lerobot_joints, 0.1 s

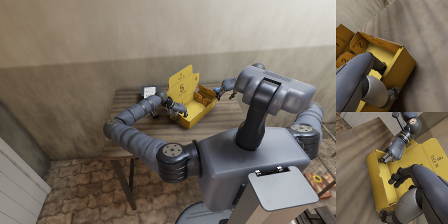R joints 63 50 -48 104 101 -73 -45, 515 -148 167, 19 14 -97, 3 99 15, 56, tips 15 11 124, 24 82 125, 6 83 125, -10 41 66, -22 39 59. L joints 75 44 -85 96 102 -56 -39, 516 108 34, 0 0 -100, -13 99 0, 8, tips 14 -34 122, 18 -57 123, 6 -58 122, -10 -44 55, -22 -42 51. Torso joints 663. Base. Camera -278 274 873, 72 -9 -69, -16 -99 -4
{"right_j1.pos": 63.1, "right_j2.pos": 49.8, "right_j3.pos": -48.3, "right_j4.pos": 103.8, "right_j5.pos": 100.7, "right_j6.pos": -72.6, "right_j7.pos": -44.5, "right_grip.pos": 59, "right_thumb_x.pos": 14.9, "right_thumb_y.pos": 11.1, "right_thumb_z.pos": 124.0, "right_index_x.pos": 23.9, "right_index_y.pos": 82.2, "right_index_z.pos": 125.1, "right_middle_x.pos": 6.3, "right_middle_y.pos": 82.6, "right_middle_z.pos": 125.3, "right_ring_x.pos": -10.0, "right_ring_y.pos": 40.7, "right_ring_z.pos": 65.7, "right_little_x.pos": -21.6, "right_little_y.pos": 39.2, "right_little_z.pos": 59.3, "left_j1.pos": 75.3, "left_j2.pos": 44.5, "left_j3.pos": -84.5, "left_j4.pos": 95.7, "left_j5.pos": 101.7, "left_j6.pos": -56.0, "left_j7.pos": -39.2, "left_grip.pos": 9, "left_thumb_x.pos": 14.0, "left_thumb_y.pos": -34.1, "left_thumb_z.pos": 122.2, "left_index_x.pos": 17.5, "left_index_y.pos": -57.2, "left_index_z.pos": 123.4, "left_middle_x.pos": 6.0, "left_middle_y.pos": -57.9, "left_middle_z.pos": 121.9, "left_ring_x.pos": -9.5, "left_ring_y.pos": -43.9, "left_ring_z.pos": 54.7, "left_little_x.pos": -21.7, "left_little_y.pos": -42.0, "left_little_z.pos": 50.9, "t1.pos": 662.6, "forward.pos": 0.0, "left.pos": 0.0, "turn_left.pos": 0.0}

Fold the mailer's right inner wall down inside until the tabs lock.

{"right_j1.pos": 62.9, "right_j2.pos": 50.6, "right_j3.pos": -48.4, "right_j4.pos": 105.4, "right_j5.pos": 99.4, "right_j6.pos": -71.6, "right_j7.pos": -42.4, "right_grip.pos": 59, "right_thumb_x.pos": 14.5, "right_thumb_y.pos": 10.7, "right_thumb_z.pos": 124.0, "right_index_x.pos": 23.8, "right_index_y.pos": 82.4, "right_index_z.pos": 125.1, "right_middle_x.pos": 6.7, "right_middle_y.pos": 82.2, "right_middle_z.pos": 125.0, "right_ring_x.pos": -10.0, "right_ring_y.pos": 40.8, "right_ring_z.pos": 65.8, "right_little_x.pos": -21.6, "right_little_y.pos": 39.3, "right_little_z.pos": 59.7, "left_j1.pos": 74.2, "left_j2.pos": 44.0, "left_j3.pos": -84.7, "left_j4.pos": 94.0, "left_j5.pos": 102.0, "left_j6.pos": -55.7, "left_j7.pos": -41.4, "left_grip.pos": 0, "left_thumb_x.pos": 5.7, "left_thumb_y.pos": -56.2, "left_thumb_z.pos": 112.1, "left_index_x.pos": 20.1, "left_index_y.pos": -37.6, "left_index_z.pos": 114.7, "left_middle_x.pos": 6.2, "left_middle_y.pos": -57.8, "left_middle_z.pos": 122.0, "left_ring_x.pos": -10.4, "left_ring_y.pos": -43.0, "left_ring_z.pos": 54.9, "left_little_x.pos": -21.3, "left_little_y.pos": -42.0, "left_little_z.pos": 51.0, "t1.pos": 661.9, "forward.pos": 0.0, "left.pos": 0.0, "turn_left.pos": 0.0}
